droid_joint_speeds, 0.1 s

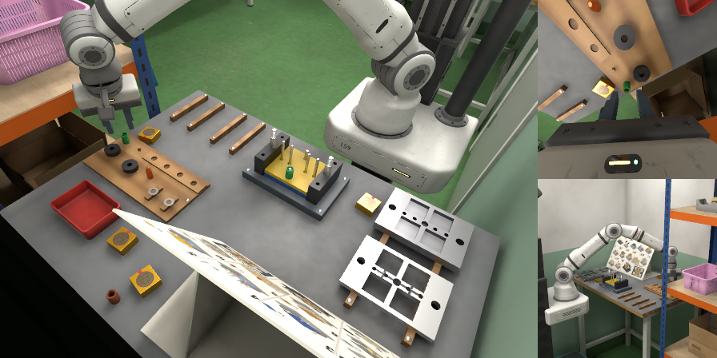R joints 36 44 74 -17 61 92, 556 -430 68, -13 -22 -97, 87 -50 0, 32. Torso joints 393. Camera 850 153 545, -57 -36 -74, -58 81 6

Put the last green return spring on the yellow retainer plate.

[0.03, 0.11, 0.06, -0.03, -0.17, 0.02, 0.71, -0.001]
